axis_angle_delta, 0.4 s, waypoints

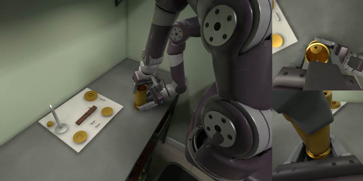R 423 -12 20, 57 73 -37, 79 -62 -1, 66. L 425 -18 114, 29 -16 -94, -50 -87 0, 63. Base. Camera 111 437 575, 46 -61 -65, -78 -63 4

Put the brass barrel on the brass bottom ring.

right position: 0.0 0.0 0.0; gripper: 5.6
left position: 0.0 0.0 -0.7; gripper: 5.2
base: 0.0 0.0 0.0
